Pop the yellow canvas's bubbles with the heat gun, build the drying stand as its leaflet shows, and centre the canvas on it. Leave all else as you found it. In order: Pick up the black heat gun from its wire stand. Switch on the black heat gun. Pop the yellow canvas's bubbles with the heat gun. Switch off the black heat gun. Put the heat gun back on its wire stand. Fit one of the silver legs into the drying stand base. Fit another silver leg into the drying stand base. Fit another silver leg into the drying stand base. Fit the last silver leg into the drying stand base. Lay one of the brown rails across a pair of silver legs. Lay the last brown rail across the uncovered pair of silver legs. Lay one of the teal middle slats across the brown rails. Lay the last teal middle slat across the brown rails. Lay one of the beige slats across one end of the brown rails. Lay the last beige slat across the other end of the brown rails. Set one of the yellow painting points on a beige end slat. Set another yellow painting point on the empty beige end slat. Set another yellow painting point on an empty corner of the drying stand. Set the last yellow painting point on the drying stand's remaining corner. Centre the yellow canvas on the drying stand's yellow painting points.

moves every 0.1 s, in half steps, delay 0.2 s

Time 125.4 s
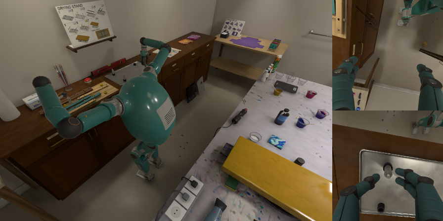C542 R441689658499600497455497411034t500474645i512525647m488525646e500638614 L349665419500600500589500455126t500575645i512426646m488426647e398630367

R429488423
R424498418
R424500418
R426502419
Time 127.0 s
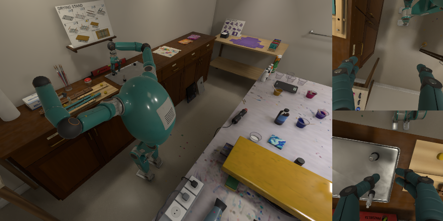C542 R379685591500600497455497411034t500474645i512525647m488525646e445640619 L349665419500600500589500455126t500575645i512426646m488426647e398630367

R426502420
R424500418e412494450
R424500418e416492443
R426500420e419496437
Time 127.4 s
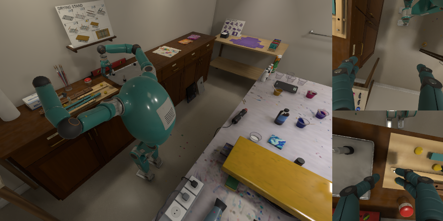C542 R363685573500600497455497411034t500474645i512525647m488525646e425640609 L349665419500600500589500455126t500575645i512426646m488426647e398630367

R426502420e425500433
R426500419e425498422
R433500426
R444500438
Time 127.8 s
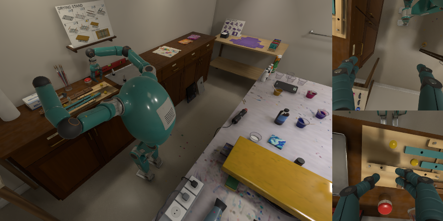C542 R344685553500600497455497411034t500474645i512525647m488525646e407639594 L349665419500600500589500455126t500575645i512426646m488426647e398630367

R463500459
R484500483
hold
hold
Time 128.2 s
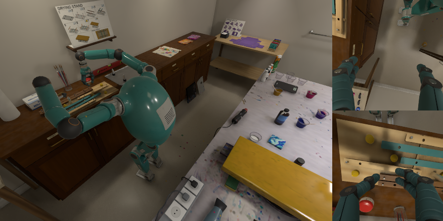C542 R336685543500600497455497411034t500474645i512525647m488525646e399640583 L349665418500600500589500455126t500575645i512426646m488426647e398630367

hold
B502500504
B508501517
B516501534
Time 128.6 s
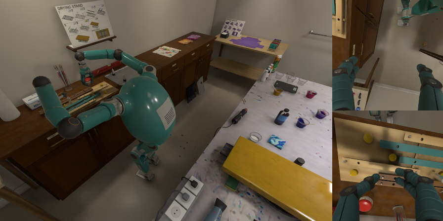C542 R335685543499600497456497410034t500474645i512525647m488525646e399640583 L349665418500600500589500455126t500575645i512426646m488426647e398630367

B523502549
B527503559
B529504563
B528503561
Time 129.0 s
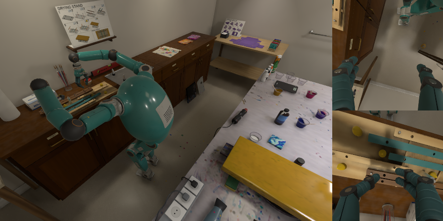C542 R322685531499600497466497406034t500474645i512525647m488525646e377640577 L350665409500600500594500466126t500575645i512426646m488426647e406630363

B524502553
B518502540
B510501522
hold
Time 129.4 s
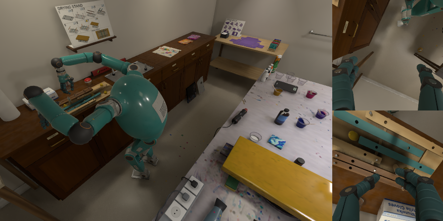C542 R305685511500600497483497402034t500474645i512525647m488525646e353640566 L353665395500600500598500483126t500575645i512426646m488426647e416630359

hold
hold
hold
hold
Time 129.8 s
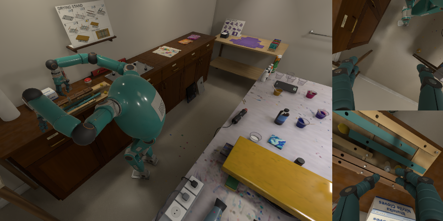C542 R303685508500600497485497401034t500474645i512525647m488525646e351640565 L354665393500600500599500485126t500575645i512426646m488426647e417630359

hold
hold
R500506494504500501500t500499500i500501500m500501500
R499512489506500500500
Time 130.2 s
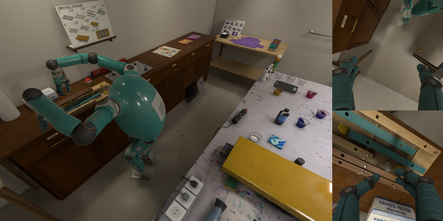C542 R303685508500600497485497401034t500474645i512525647m488525646e351640565 L354665393500600500599500485126t500575645i512426646m488426647e417630359

R498510491
R499502498502500501500i500501500
hold
hold
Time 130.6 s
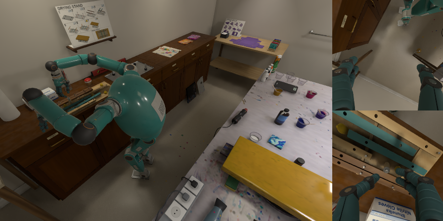C542 R303687506500600500485500401035t500473645i512526647m488526646e351640563 L354665393500600500599500485126t500575645i512426646m488426647e417630359

hold
R501522504
R500542508
R500548508
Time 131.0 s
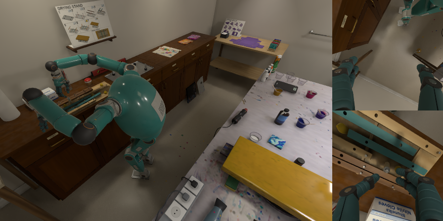C542 R303687506500600500485500401036t500473645i512526647m488526646e351641563 L354665393500600500599500485126t500575645i512426646m488426647e417630359

R500544506
R501542502
R500534500
R501520498
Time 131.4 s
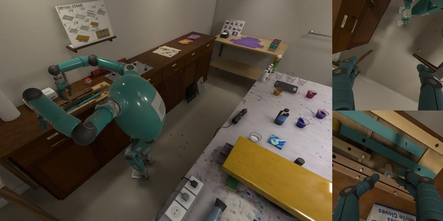C542 R303698508500600500485500401036t500473645i512526647m488526646e350646566 L354665393500600500599500485126t500575645i512426646m488426647e417630359

R500506500
hold
hold
Rt500508500i500491500m500492500
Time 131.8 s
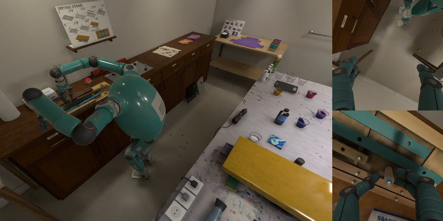C542 R303701508500600500485500401036t500473645i512526647m488526646e350648566 L354665393500600500599500485126t500575645i512426646m488426647e417630359

Rt500511500i500488500m500489500
Rt500511500i500487500m500488500
Rt500502499i500497499m500498499
Rt500511496i500491496m500491497
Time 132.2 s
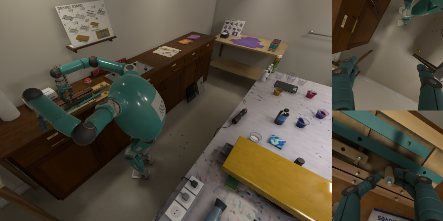C542 R303701508500600500485500401017t500483645i512516647m488516647e350648566 L354665393500600500599500485126t500575645i512426646m488426647e417630359

Rt500518492i500486494m500487495
Rt500511496i500491497m500491497
Rt500511495i500489496m500491497
Rt500514494i500487495m500489496
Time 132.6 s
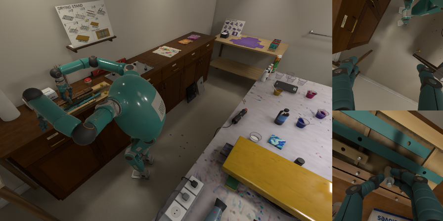C542 R303701508500600500485500401010t500487644i512514646m488513645e350648566 L354665393500600500599500485126t500575645i512426646m488426647e417630359

Rt500515493i500486494m500488495
Rt500516493i500486494m500487495
hold
Rt500517492i500485494
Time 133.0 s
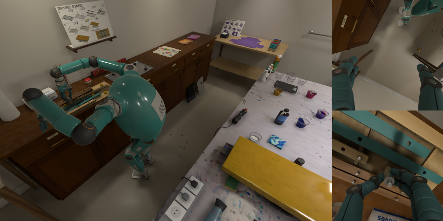C542 R303701508500600500485500401009t500487644i512513646m488513645e350648566 L354665393500600500599500485126t500575645i512426646m488426647e417630359

hold
Rm500487495
Rm500486494
R500484500t500518491
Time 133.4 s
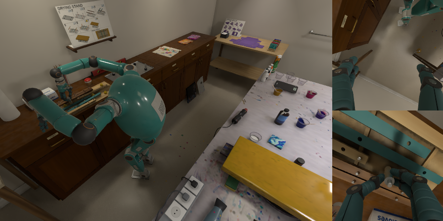C542 R303701508500600500485500401009t500487644i512513646m488513645e350648566 L354665393500600500599500485126t500575645i512426646m488426647e417630359

R500454500i500484493e505470495
R500428500
R500416500
R507420512t500519491m500485494
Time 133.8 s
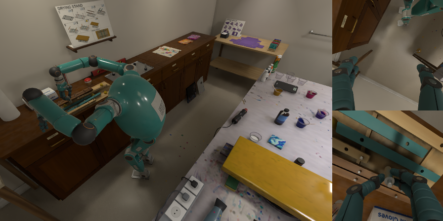C542 R303694508500600500485500401009t500487644i512513646m488513645e351642565 L354665393500600500599500485126t500575645i512426646m488426647e417630359

R521430537i500483493m500485493
R536450565t500520490m500484493
R548474585e534486590
R552494592e546492599
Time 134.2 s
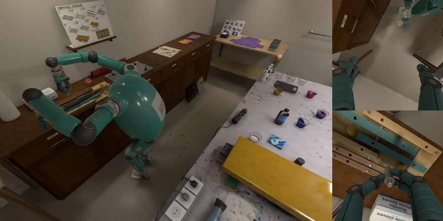C542 R306678513500600500485500401009t500487644i512513646m488513645e354636572 L354665393500600500599500485126t500575645i512426646m488426647e417630359

R554500593
R554502593
R554500595
R556500595
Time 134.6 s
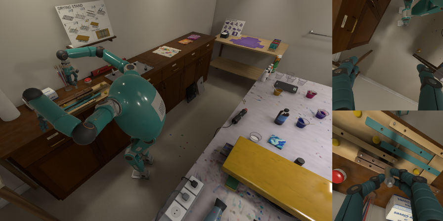C542 R317676533499600500485500401009t500487644i512513646m488512645e365635593 L354665393500600500599500485126t500575645i512426646m488426647e417630359

R554500595e573504575
R554500593e579500568
R554500593e581502561
R554500593e589502556
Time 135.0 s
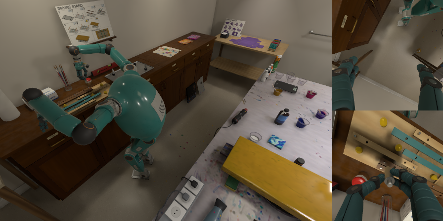C542 R329676555499600500485499401009t500487644i512513646m488512645e381636610 L354665393500600500599500485126t500575645i512426646m488426647e417630359

R554502593
R554500593
R554500595
R554500595
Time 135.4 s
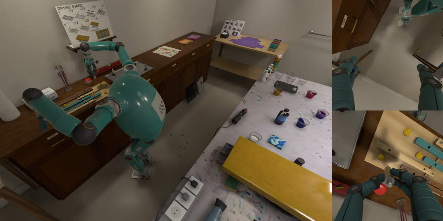C542 R343676578499600500485499401009t500487644i512513646m488512645e401637621 L354665393500600500599500485126t500575645i512426646m488426647e417630359

R554500593
R552500592
R552500592
R554502593
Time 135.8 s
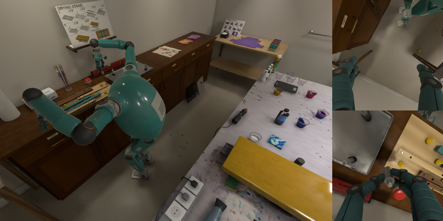C542 R353677596500600499485499401009t500487644i512513646m488512645e422638626 L354665393500600500599500485126t500575645i512426646m488426647e417630359

R554502593
R554500593
R554500593e556504492
R554500595
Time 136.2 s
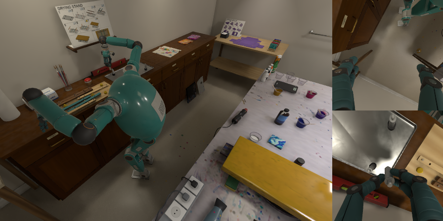C542 R367677620499600499485499401009t500487644i512513646m488512645e439637625 L354665393500600500599500485126t500575645i512426646m488426647e417630359

R554500595
R554500593
R552500592
R552500592501500498500
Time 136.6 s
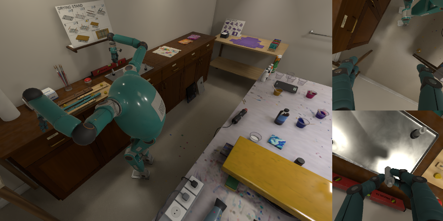C542 R377677638499600499485499401009t500487644i512513646m488512645e449637623 L354665393500600500599500485126t500575645i512426646m488426647e417630359

R554500593e508504500
R554502593e501506502
R552502594
R549512589
